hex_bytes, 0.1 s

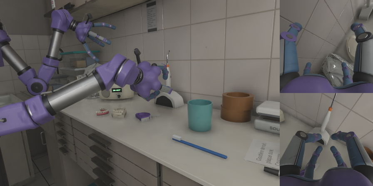R 80 134 780, 53 32 78, 69 37 -62, 51, tips 0 -36 179, 36 0 179, 0 35 179, -34 0 179. L -207 -73 1158, 79 54 28, 33 0 -94, 195, tips 0 110 179, 110 0 179, 0 -110 179, -110 0 179. Camera 258, -1 21 98, 100 6 0

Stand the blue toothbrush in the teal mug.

78688C73A7EA6D26F2C1D80080D7FB7F28007F88007EA7F48177FF7F4800800800800800800000800800800800800800800800800800800800
